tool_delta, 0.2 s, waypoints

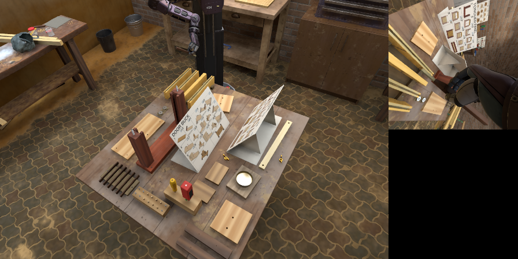R -101 911 1422, -60 73 -33, 60 13 -79, 9, tips 13 29 104, 20 51 105, 5 51 105, -8 35 48, -16 30 49. Base. Camera 1232, -6 77 64, 100 8 0

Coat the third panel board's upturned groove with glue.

R538482540492499495491t502516494i499492497m500492497r500500500l501500500 B500500500
